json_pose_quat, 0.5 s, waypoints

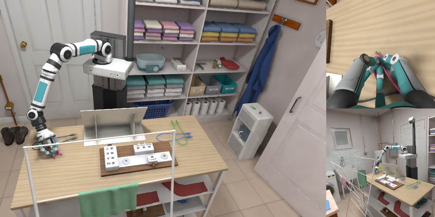R 723 -75 31, 38 50 -78, -46 -62 -63, 9, tips 0 -11 145, 11 -4 145, 9 10 145, -9 10 145, -11 -3 145. Base. Camera 1565 613 1096, -82 -5 -57, -15 98 12
{"arm": {"position": [0.723, -0.075, 0.031], "rotation": [0.317, -0.895, 0.297, -0.105], "gripper": 0.009, "thumb": [0.000, -0.011, 0.145], "index": [0.011, -0.004, 0.145], "middle": [0.009, 0.010, 0.145], "ring": [-0.009, 0.010, 0.145], "little": [-0.011, -0.003, 0.145]}, "base": [0.000, 0.000, 0.000]}

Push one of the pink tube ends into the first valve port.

{"arm": {"position": [0.725, -0.072, 0.075], "gripper": 0.000, "thumb": [0.000, -0.009, 0.144], "index": [0.006, -0.003, 0.142], "middle": [0.004, 0.006, 0.142], "ring": [-0.004, 0.006, 0.142], "little": [-0.007, -0.002, 0.143]}}
